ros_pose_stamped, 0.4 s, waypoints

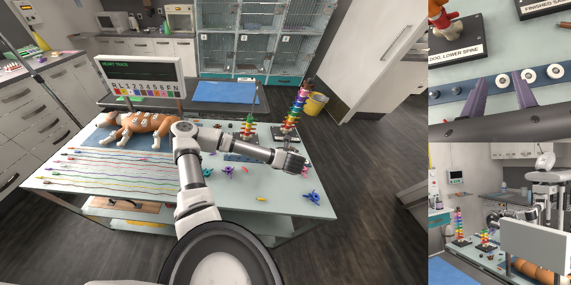R 702 -216 63, 70 1 -71, 1 -100 0, 38. Base. Camera 250 8 603, 69 7 -72, 10 -100 0
pose: {position: {x: 0.7020, y: -0.2158, z: 0.0626}, orientation: {x: -0.925, y: -0.007, z: -0.380, w: 0.002}}
gripper: {position: 0.0383}
base: {forward: 0.0000, left: 0.0000, turn_left: 0.000}

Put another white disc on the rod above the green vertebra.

pose: {position: {x: 0.7147, y: -0.2162, z: 0.0342}, orientation: {x: -0.925, y: -0.007, z: -0.381, w: 0.001}}
base: {forward: 0.0002, left: -0.0002, turn_left: 0.000}
